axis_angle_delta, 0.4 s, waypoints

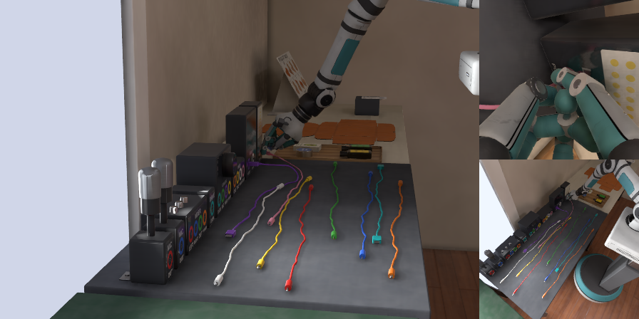R 717 -302 41, 68 0 -74, 23 -95 21, 16, tips 0 15 124, 5 -7 148, 1 14 149, 15 -12 102, 23 8 79. Base. Camera 359 1984 519, 19 -96 -21, -98 -19 0

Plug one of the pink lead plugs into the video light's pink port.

position: 1.0 0.1 0.4; rotation: -0.06 -0.81 0.58 0.5; gripper: 2.4; thumb: 0.0 1.4 -2.3; index: -0.3 1.8 -0.5; middle: 0.8 -1.8 -0.5; ring: -0.3 -0.6 -0.9; little: -0.3 -0.1 1.5
base: 0.0 0.0 0.0
